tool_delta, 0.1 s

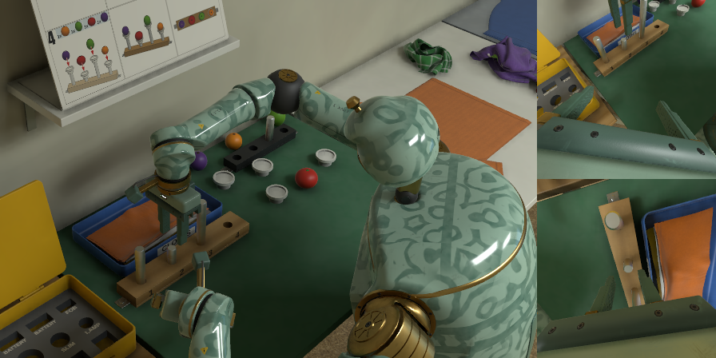R -115 1063 1203, 1 100 0, -75 1 67, 40. L -67 1040 977, -18 68 71, 97 26 -1, 110. Base. Camera 1172, 4 60 80, 100 -7 0

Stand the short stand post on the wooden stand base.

R487489471 L500500500500500500501 B500500500
